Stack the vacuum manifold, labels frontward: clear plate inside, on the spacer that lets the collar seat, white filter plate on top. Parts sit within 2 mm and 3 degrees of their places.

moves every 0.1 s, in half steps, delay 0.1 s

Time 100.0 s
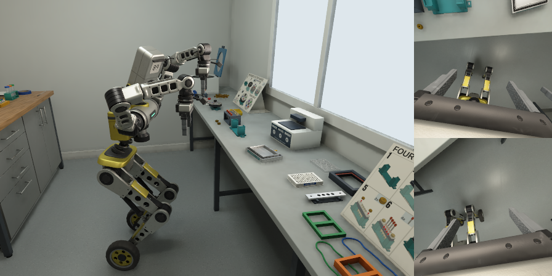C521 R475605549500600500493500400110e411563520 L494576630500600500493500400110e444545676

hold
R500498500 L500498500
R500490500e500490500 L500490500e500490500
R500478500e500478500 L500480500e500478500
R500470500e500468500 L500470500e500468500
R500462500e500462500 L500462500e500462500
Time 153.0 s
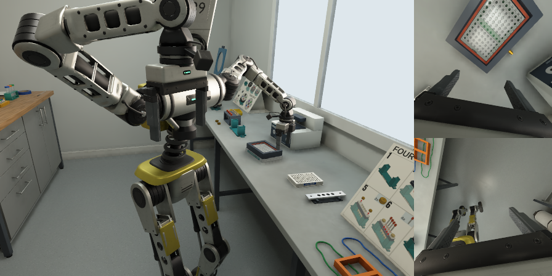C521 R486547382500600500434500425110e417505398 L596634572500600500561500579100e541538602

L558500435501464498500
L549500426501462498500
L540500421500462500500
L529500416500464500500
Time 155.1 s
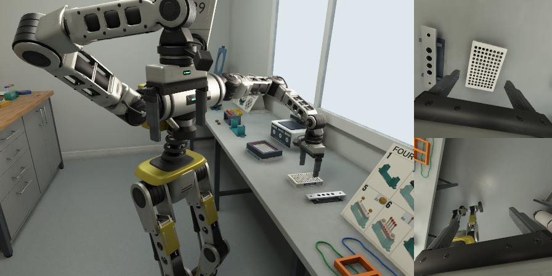C521 R486547382500600500434500425110e417505398 L607639518500600500481500598100e576559578

L491540500
L495538502
L497528501
L500518500
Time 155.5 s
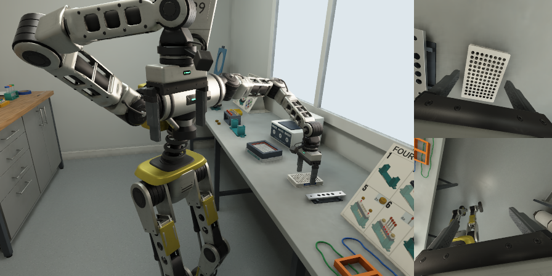C521 R486547382500600500434500425110e417505398 L605648518500600500481500598100e577562577

L500508500
hold
hold
L500500500500498500478
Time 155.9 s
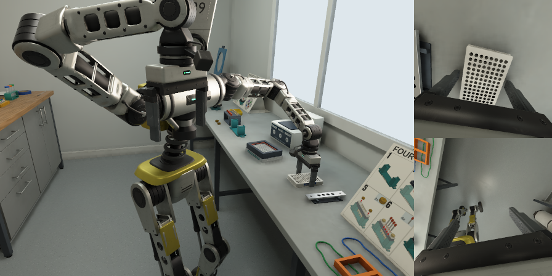C521 R486547382500600500434500425110e417505398 L605650518500600500481500598100e577563576

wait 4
L500500500500500500495
hold
hold
L500488500
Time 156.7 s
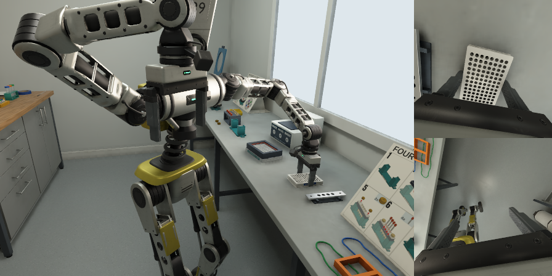C521 R486547382500600500434500425110e417505398 L605650518500600500480500598082e577563576

L502474501
L502454505500502500500
L501440512500506500500
L506444529500516500500
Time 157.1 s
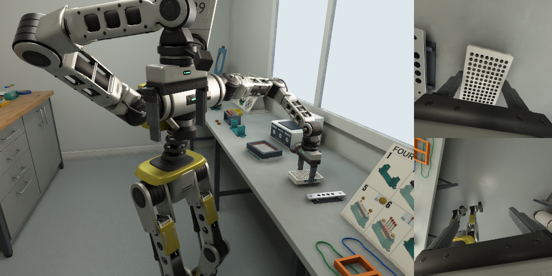C521 R486547382500600500434500425110e417505398 L605645519500600500481500598082e576561578

L510460549500524500500
L510476567500530500500
L508486577500536500500
L503492581500538500500
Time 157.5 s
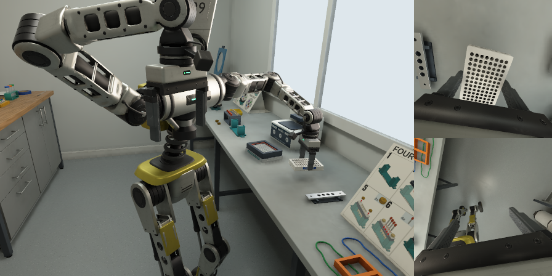C521 R486547382500600500434500425110e417505398 L607635528500600500497500600082e570555585

L499492581500538500500e456476537
L493492579500538500500e454478536
L487490578500538500500e450478534
L481492577500538500500e450472529
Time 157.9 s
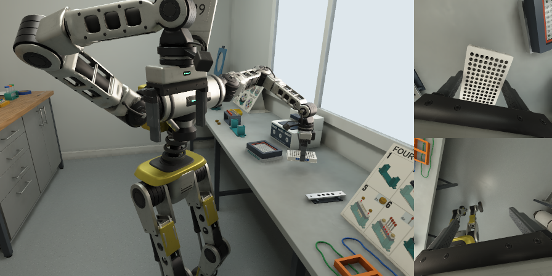C521 R486547382500600500434500425110e417506398 L607634546500600500526500597082e561549593

L473496576500538500500
L465496572500538500500
L460496570500538500500
L453496566499538502500
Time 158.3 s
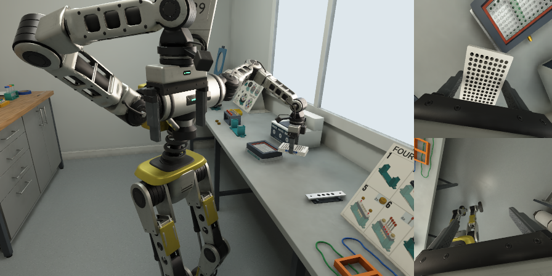C521 R486547382500600500434500425110e417506398 L602632563501600500552500585082e550542599

L448496562499538502500
L444496557500538500500e438476515
L439496553500538500500e434480513
L436498549500538500500e437478507
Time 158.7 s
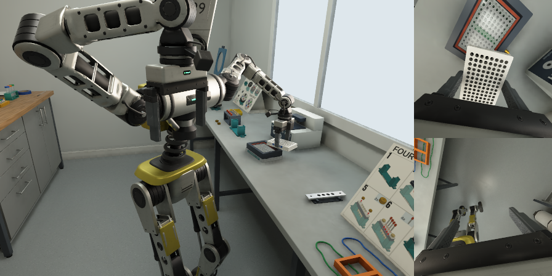C521 R486547382500600500434500425110e417505398 L591632577500600499574500567082e537536603

L436498545500536500500e438478504
L442504537502530501500
L454512527500524500500
L471516515499516502500
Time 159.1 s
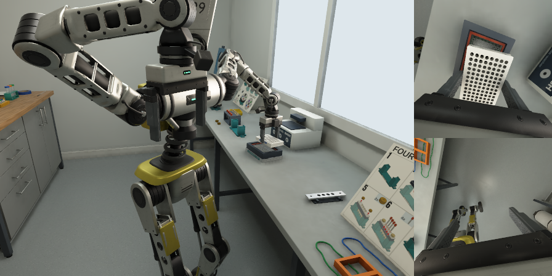C521 R486547382500600500434500425110e417505398 L579631586501600500588500548082e524531604

L488514507500508500500
L496510503
L500504500
hold
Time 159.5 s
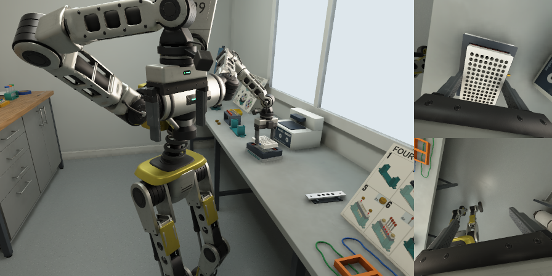C521 R486547382500600500434500425110e417505398 L573635589500600500592500538082e522531604

hold
hold
L500504500
L500508500
L501508498
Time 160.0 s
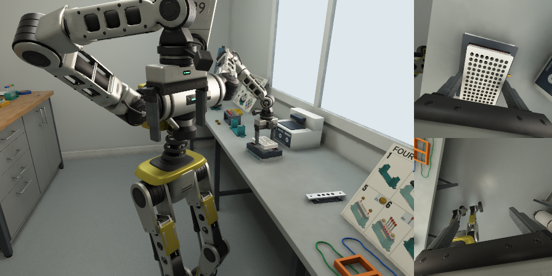C521 R486547382500600500434500425110e417505398 L573635589500600500592500539082e522531604

L501508498
L500508500
L500508500
L500510500
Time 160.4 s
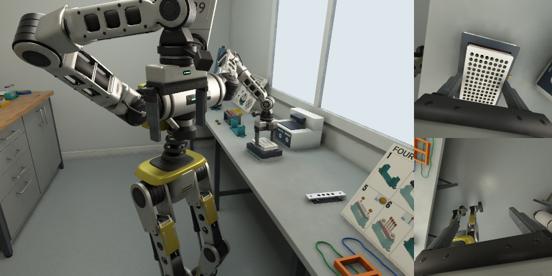C521 R486547382500600500434500425110e417505398 L573637589500600500592500539082e523532605

L500510500
L500510500
L500508500
hold
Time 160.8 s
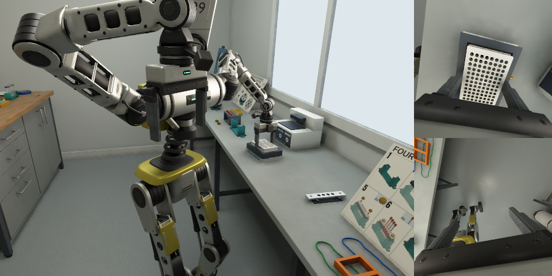C521 R486547382500600500434500425110e417505398 L573639589500600500592500539082e525533605

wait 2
L497502501
L496504503
hold
L499504502499498502512
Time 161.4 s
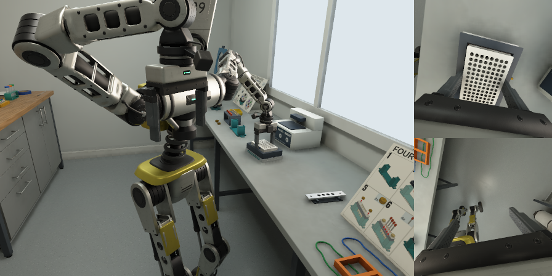C521 R486547381500600500434500425110e417505398 L573640589501600500592499538082e525533605

hold
hold
L500500500
L500498500
L500492500
